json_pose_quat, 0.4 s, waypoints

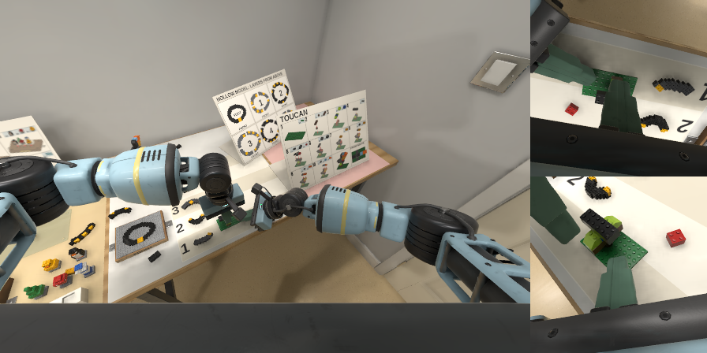R 472 82 19, 10 79 -60, 99 -12 0, 0. L 440 116 69, 0 1 -100, -48 88 1, 0. Base. Head 0 48. Camera 149 -1 588, 67 0 -74, 0 -100 0
{"right": {"position": [0.472, 0.082, 0.019], "rotation": [0.297, -0.670, -0.592, -0.335], "gripper": 0.000}, "left": {"position": [0.440, 0.116, 0.069], "rotation": [0.001, -0.248, 0.969, 0.004], "gripper": 0.000}, "base": [0.000, 0.000, 0.000], "head": [-0.001, 0.837]}

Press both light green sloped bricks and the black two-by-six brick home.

{"right": {"position": [0.472, 0.082, 0.008], "rotation": [0.294, -0.673, -0.594, -0.328]}, "left": {"position": [0.441, 0.117, 0.046], "gripper": 0.001}}
